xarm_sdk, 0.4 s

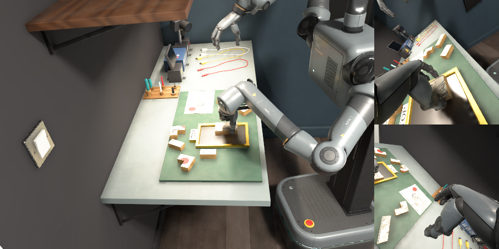R 431 -301 252, -1 0 -100, 100 0 -1, 73, tips 17 2 124, 28 91 125, 6 92 125, -17 92 121. L 498 20 46, 1 -1 -100, 6 100 -1, 35, tips 16 -12 124, 27 -81 125, 6 -45 63, -13 -42 57. Camera 701 1010 827, -2 -80 -60, -99 12 -12
right.set_servo_cartesian([431.2, -301.3, 252.1, -179.5, -0.3, 90.0])
right.set_gripper_position(645)
right.move_thumb(16.9, 2.0, 123.9)
right.move_index(27.6, 91.1, 124.9)
right.move_middle(5.6, 91.6, 124.6)
right.move_ring(-16.6, 91.6, 121.1)
left.set_servo_cartesian([498.5, 19.8, 45.7, -179.3, 0.7, 176.6])
left.set_gripper_position(307)
left.move_thumb(16.4, -11.6, 123.7)
left.move_index(26.6, -80.7, 124.9)
left.move_middle(5.6, -44.9, 63.4)
left.move_ring(-13.5, -42.2, 57.2)

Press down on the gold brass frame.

right.set_servo_cartesian([431.1, -301.4, 252.1, -179.5, -0.3, 90.0])
right.set_gripper_position(646)
right.move_thumb(17.1, 2.2, 124.1)
right.move_index(27.5, 91.3, 124.9)
right.move_middle(5.6, 92.3, 124.6)
right.move_ring(-17.0, 91.2, 121.1)
left.set_servo_cartesian([498.4, 19.1, 43.6, -179.2, 0.7, 176.6])
left.set_gripper_position(184)
left.move_thumb(16.4, -12.6, 123.7)
left.move_index(26.6, -79.6, 124.9)
left.move_middle(5.6, -44.9, 63.3)
left.move_ring(-13.3, -41.5, 57.8)
